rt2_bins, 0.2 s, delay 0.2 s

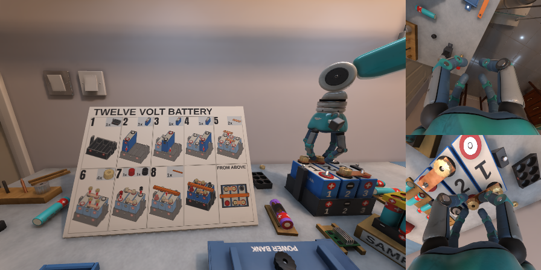R 396 -485 124, -1 0 -100, 99 -13 -1, 31, tips 0 -22 123, 22 0 123, 0 22 123, -22 0 123. L 348 300 284, 0 0 -100, -62 -79 0, 31, tips 0 23 123, 23 0 123, 0 -22 123, -23 0 123. Base. Head -20 14. Camera 164 -32 281, 91 -33 -25, -34 -94 0

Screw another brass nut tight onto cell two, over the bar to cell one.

0 128 128 128 130 127 219 194 128 128 128 128 128 128 128 128 128 128 128 128 128 128 128 128 128 128 191 128 128 128 128 128 128 128 128 128 128 128 128 128 128 128 128 128
